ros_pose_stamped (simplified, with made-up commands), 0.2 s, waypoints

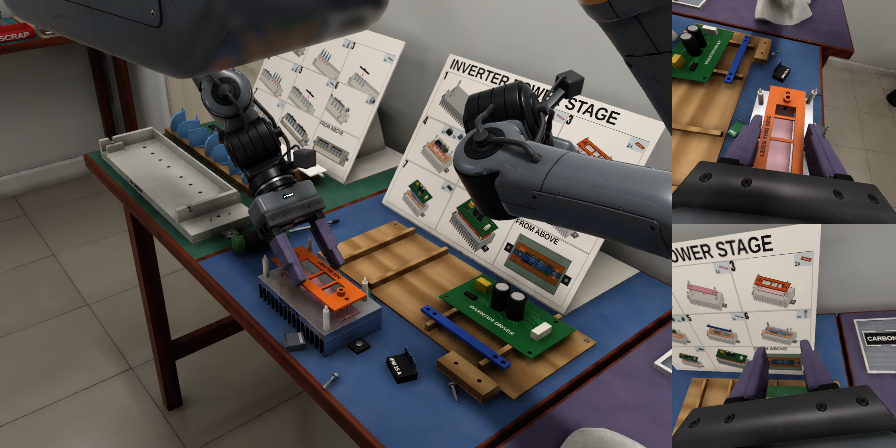R 474 -101 206, 76 0 -65, 0 -100 0, 42. L 241 118 80, -12 -75 -64, -99 16 0, 55. Base. Camera -281 -431 601, 62 60 -51, 70 -72 -1
right_pose: {position: {x: 0.4737, y: -0.1006, z: 0.2062}, orientation: {x: -0.907, y: 0.000, z: -0.421, w: 0.001}}
right_gripper: {position: 0.0418}
left_pose: {position: {x: 0.2408, y: 0.1180, z: 0.0795}, orientation: {x: 0.588, y: -0.690, z: 0.273, w: 0.321}}
left_gripper: {position: 0.0551}
base: {forward: 0.0000, left: 0.0000, turn_left: 0.000}

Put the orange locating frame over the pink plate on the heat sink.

right_pose: {position: {x: 0.4738, y: -0.1007, z: 0.2063}, orientation: {x: -0.907, y: 0.000, z: -0.421, w: 0.001}}
left_pose: {position: {x: 0.2408, y: 0.1178, z: 0.0681}, orientation: {x: 0.588, y: -0.690, z: 0.273, w: 0.321}}
left_gripper: {position: 0.0510}
base: {forward: 0.0000, left: 0.0001, turn_left: 0.000}
